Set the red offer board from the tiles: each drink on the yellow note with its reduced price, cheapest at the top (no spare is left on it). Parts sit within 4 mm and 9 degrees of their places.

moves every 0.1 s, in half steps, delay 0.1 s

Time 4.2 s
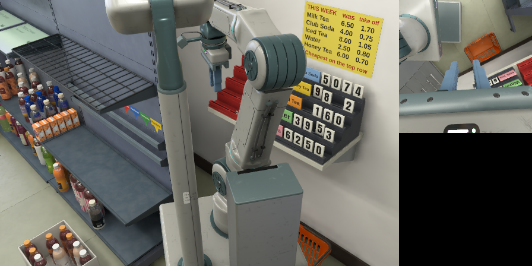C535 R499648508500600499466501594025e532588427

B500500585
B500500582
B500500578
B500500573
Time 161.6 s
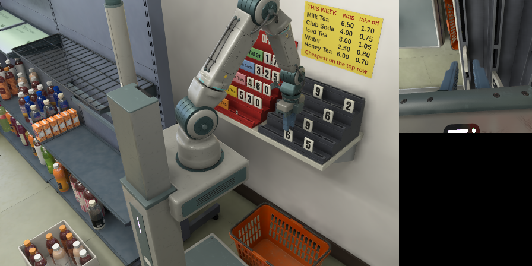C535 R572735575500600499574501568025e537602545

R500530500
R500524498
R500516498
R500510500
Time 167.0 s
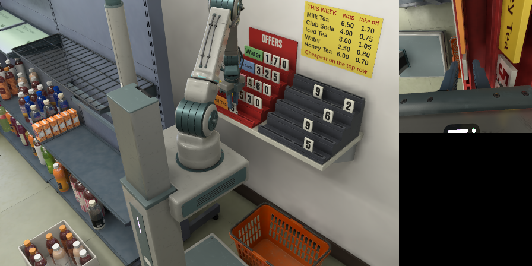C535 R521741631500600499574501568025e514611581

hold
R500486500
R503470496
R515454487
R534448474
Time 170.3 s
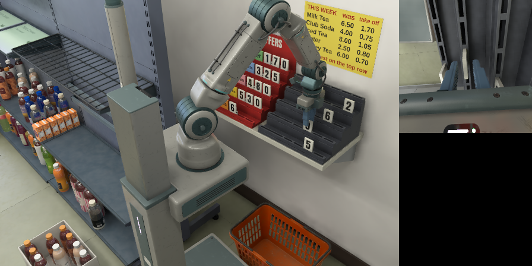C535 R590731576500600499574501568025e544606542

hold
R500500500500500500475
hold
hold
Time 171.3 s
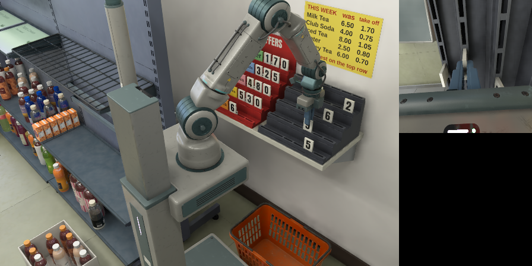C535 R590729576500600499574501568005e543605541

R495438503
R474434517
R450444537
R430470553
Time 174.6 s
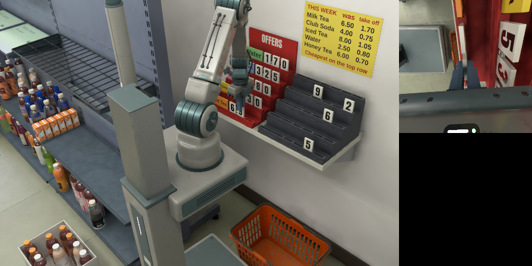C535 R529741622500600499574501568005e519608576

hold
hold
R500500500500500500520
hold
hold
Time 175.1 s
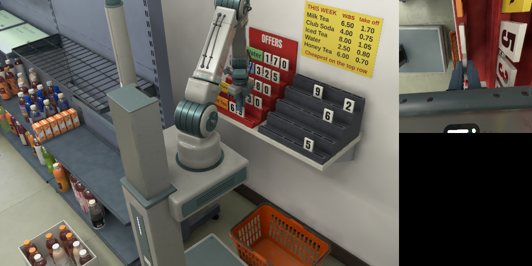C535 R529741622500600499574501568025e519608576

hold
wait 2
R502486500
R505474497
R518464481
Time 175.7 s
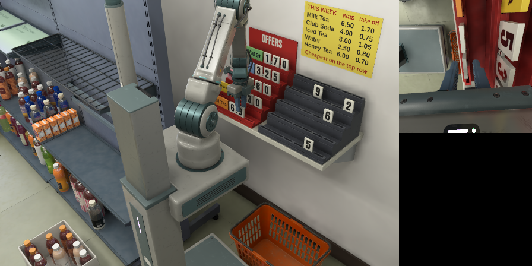C535 R530738622500600499574500568025e519607574

R535464460
R555472440
R570484424
R578494418
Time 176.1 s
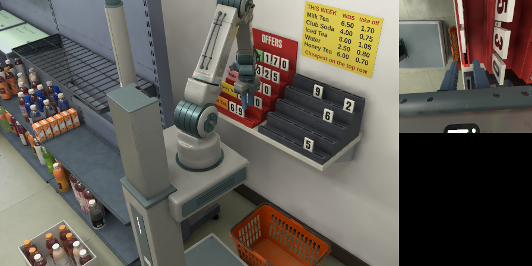C535 R539733611500600499574500568025e522602564

R578500416
R576500415
R576500415
R579500414
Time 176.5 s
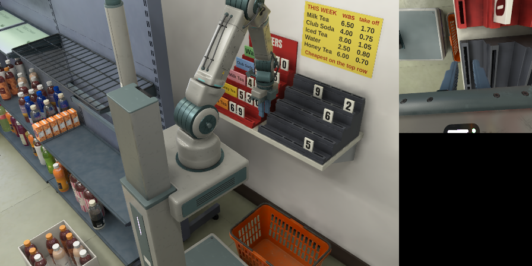C535 R555733594500600499574501568025e530600553

R579500414
R578500416
R578500416
R578500416
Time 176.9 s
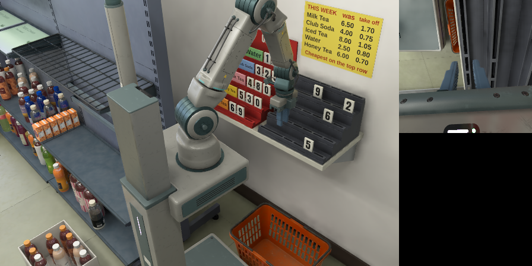C535 R570733577500600499574501568025e537601542

R576500417
R566502428
R555506440
R541508457e518510481
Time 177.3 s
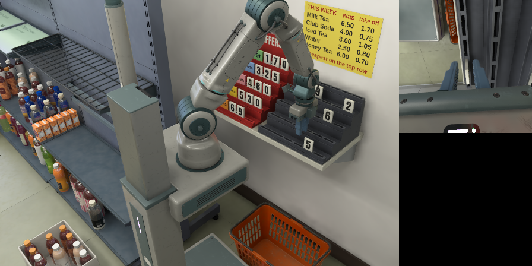C535 R584733562500600499574501568025e542603533

R526510471e514510491
R513508486e507506497
Re502502500
hold
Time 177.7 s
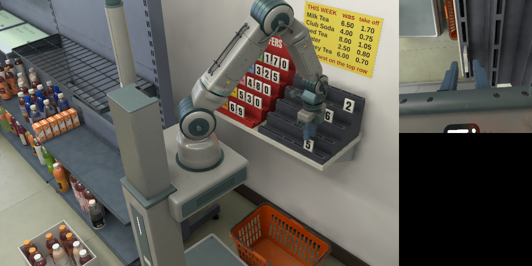C535 R587735558500600499574501568025e544604532

hold
hold
R500512500
R500524500
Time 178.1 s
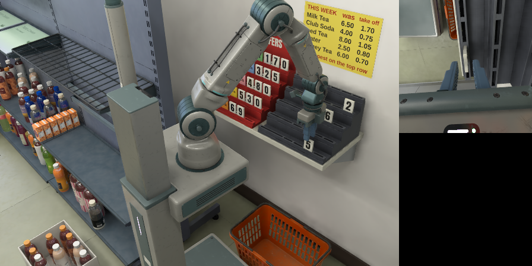C535 R587735558500600499574501568025e545604532

R500530500
R500524500
R500516500
R500510500
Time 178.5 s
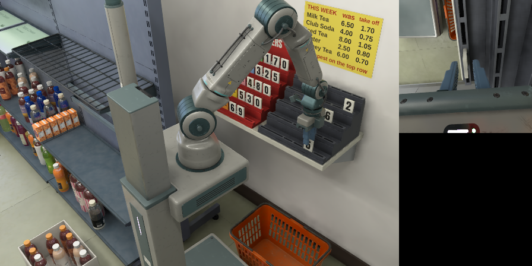C535 R587740558500600499574501568025e548607533

hold
hold
R500500500500500500475
hold
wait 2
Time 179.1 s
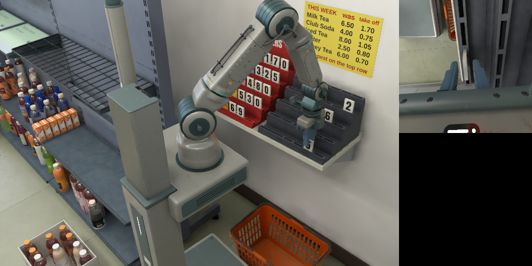C535 R587741558500600499574501568022e548608534

hold
hold
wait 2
R500486500
R500470500
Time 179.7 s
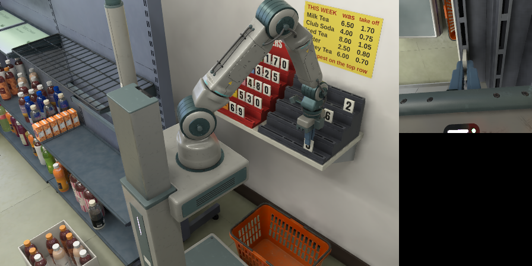C535 R587740558500600499574501568005e548607533

R500446500
R495432505
R474430529
R448442555
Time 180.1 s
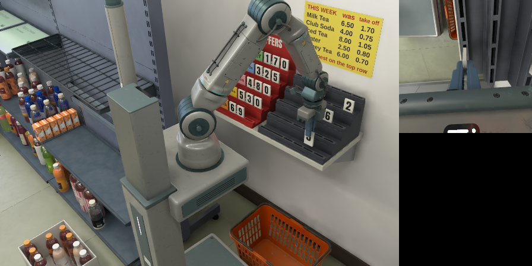C535 R586728560500600499574501568005e540600531

R430466576
R422488584
R421504586
R419508588
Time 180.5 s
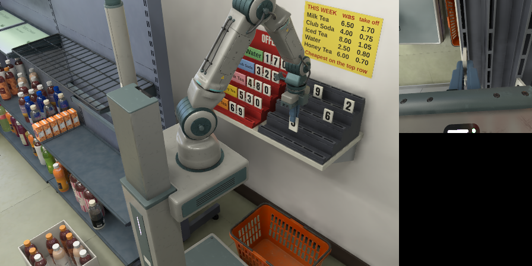C535 R571724576500600499574501568005e531597539

R421508588
R419508588
R419508586
R419508586
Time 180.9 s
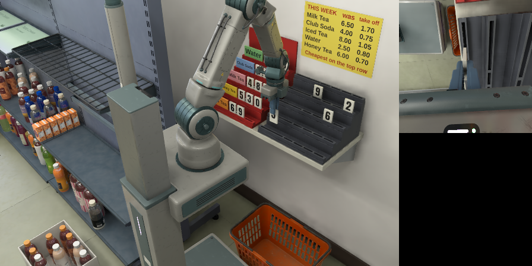C535 R555726594500600499574501568005e527597549

R422510584
R426512581
R439516567
R453522550
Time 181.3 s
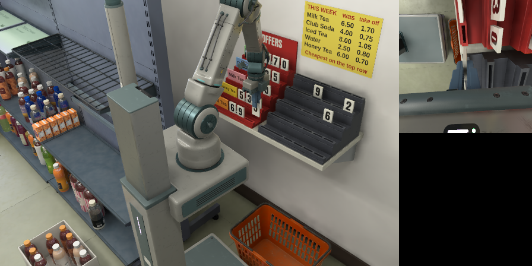C535 R540728610500600498574501568005e523600560

R474524527
R490522510
R500514502
hold
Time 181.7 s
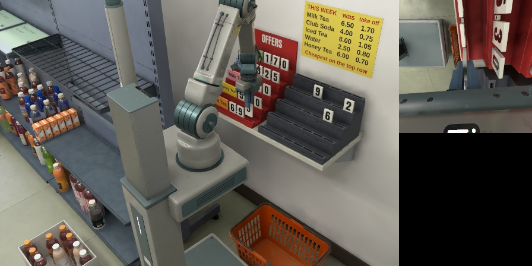C535 R537732613500600499574501568005e523603565

hold
hold
R500510498
R500522498
R500528500
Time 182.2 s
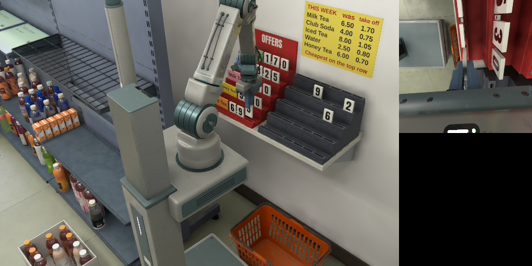C535 R537734613500600499574501568005e523604566

R500526500
R500526500
R500526500
R500518500
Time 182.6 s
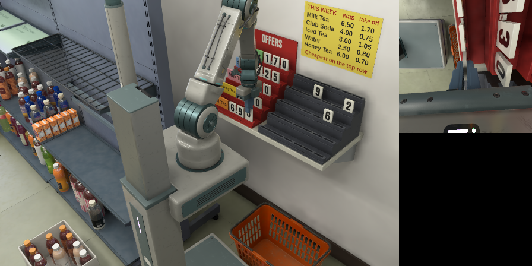C535 R537739613500600499574501568005e525607570

hold
hold
hold
R500500500500500500520
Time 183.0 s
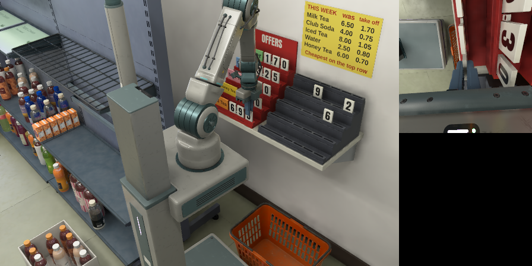C535 R537741613500600499574501568005e525607570

hold
hold
hold
hold
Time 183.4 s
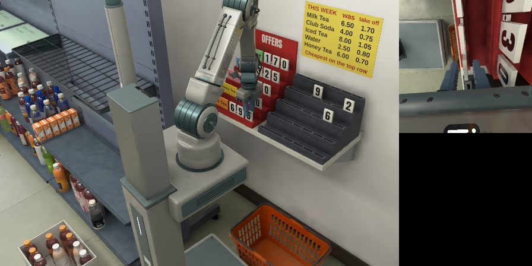C535 R537741613500600499574501568025e525607570

hold
R500488500
R500474500
R500454500
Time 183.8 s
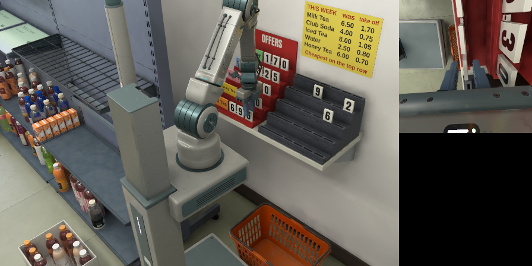C535 R537740613500600499574501568025e524606569

R498440498
R490424490
R478416479500500500540
R462420466500500500540
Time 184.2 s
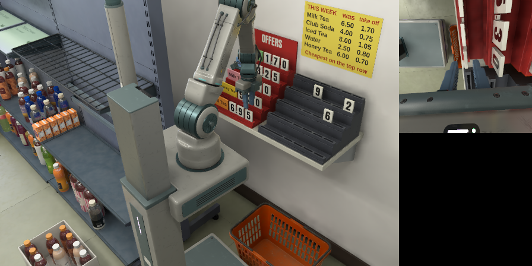C535 R536727612500600499574501568025e519598559

R455432458500500500540
R455448458500500500540
R462462466498500500540
R474476476498500502540
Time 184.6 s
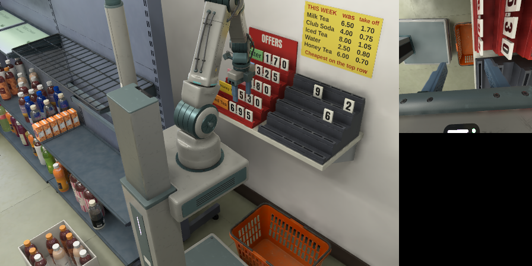C535 R527714604501600499574500568065e508590547

R485484485500500502540
R493492493500500502540
R496498497500500500524
hold
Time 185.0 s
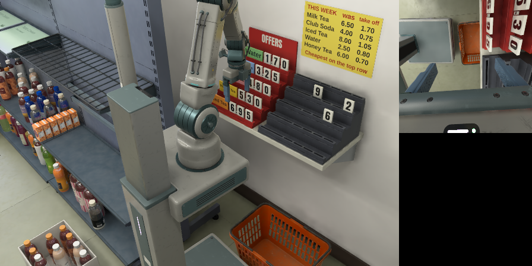C535 R524711601500600499574501568110e506589545

hold
hold
hold
hold
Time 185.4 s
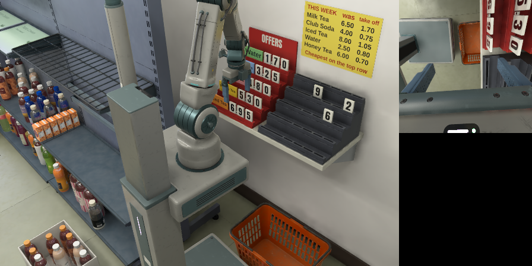C535 R524711602500600499574501567110e506589545

hold
hold
hold
hold
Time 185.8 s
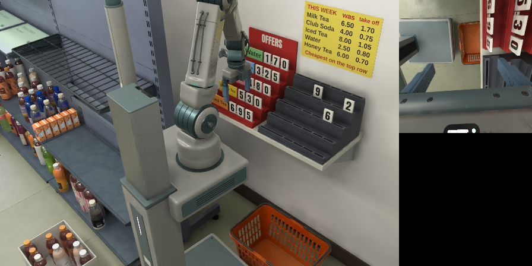C535 R524711602500600499574501567110e506589545

hold
hold
hold
hold
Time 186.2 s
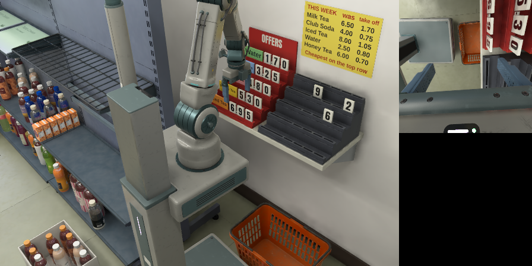C535 R524711602500600499574501567110e506589545

done
